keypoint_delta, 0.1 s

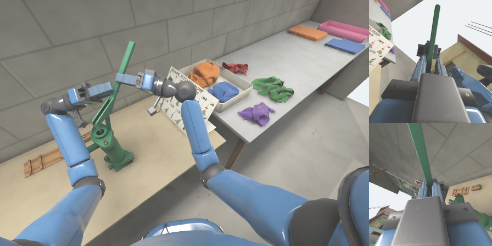R -215 301 439, -97 -9 21, 7 75 66, 13. L -249 323 417, 95 -26 17, -8 -75 -66, 27. Base. Camera 786, 0 78 63, 100 0 0

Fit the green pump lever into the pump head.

R500499499502508509500489492 L491502497 B500500500
